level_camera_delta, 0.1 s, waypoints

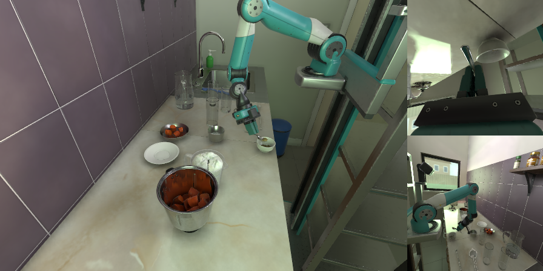R 211 476 721, 35 79 -50, 82 -1 57, 5. Camera 568, 0 57 82, 100 1 0

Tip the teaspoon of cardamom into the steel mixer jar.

R455469446500505501495
